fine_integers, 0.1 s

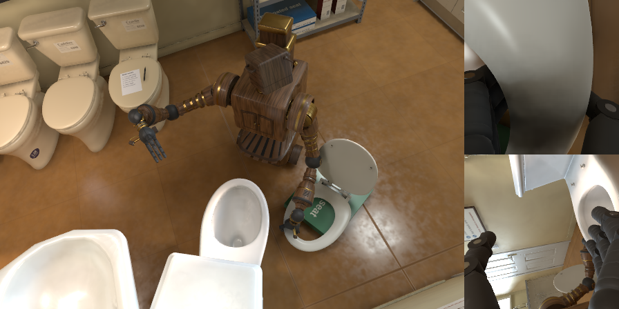R 599 -325 744, 52 82 -22, -9 -20 -97, 116, tips 0 -68 145, 23 66 147, 0 65 147, -23 66 147. L 507 336 35, 16 -15 -98, 42 -88 20, 44, tips 0 34 145, 23 -29 147, 0 -28 146, -23 -29 147. Camera 1054 462 2027, -39 -30 -87, -43 90 -12
59901,-32505,74438,-17506,4786,-4244,11566,0,-6790,14520,2303,6596,14683,0,6546,14678,-2303,6594,14703,50693,33618,3541,28797,6629,1855,4414,0,3422,14522,2303,-2926,14653,0,-2762,14636,-2303,-2947,14672

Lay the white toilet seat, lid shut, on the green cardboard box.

59899,-32505,74436,-17506,4788,-4243,11583,0,-6777,14528,2303,6646,14670,0,6582,14669,-2303,6630,14693,50695,33617,3652,28796,6628,1849,5405,0,3687,14516,2303,-3476,14641,0,-3533,14621,-2303,-3505,14655
